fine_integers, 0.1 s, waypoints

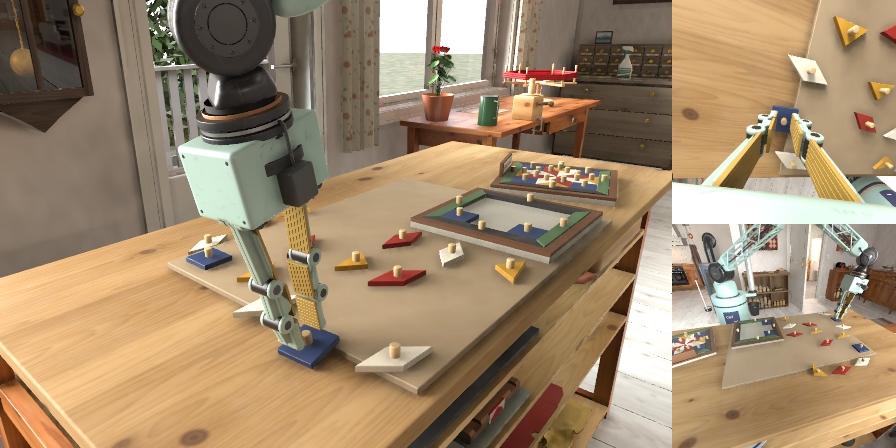R 546 753 879, -2 -22 -98, 6 -97 22, 28. Camera 152 1123 1198, 63 -70 -35, -75 -67 -2
54637,75342,87904,29203,874,-323,2790

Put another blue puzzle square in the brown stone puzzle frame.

54657,75223,87319,29230,878,-300,2791
